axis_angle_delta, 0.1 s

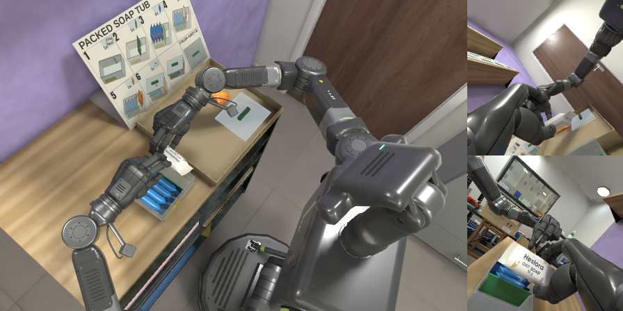R 478 -90 987, 12 56 -82, 18 80 57, 47, tips 15 15 124, 23 77 126, 7 77 125, -10 42 56, -22 42 51. L 448 -26 1015, -18 -81 -56, 12 54 -83, 31, tips 15 -24 124, 23 -70 125, 6 -70 125, -10 -40 66, -21 -39 59. Base. Camera 232 237 1733, 9 -47 -88, -90 -42 13

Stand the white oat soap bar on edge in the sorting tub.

right position: -0.1 0.1 0.1; rotation: 0.94 0.19 0.28 0.2; gripper: 3.2; thumb: 0.1 1.8 -0.3; index: -0.1 -0.9 -0.1; middle: -0.1 -0.9 -0.2; ring: 0.0 -0.1 0.0; little: 0.1 -0.1 0.0
left position: 0.0 0.0 0.0; rotation: -0.92 0.36 -0.18 0.5; thumb: 0.0 0.0 0.0; index: 0.0 0.0 0.0; middle: 0.0 0.0 0.0; ring: 0.0 -0.1 0.0; little: -0.1 0.0 0.0
base: 0.0 0.0 0.0
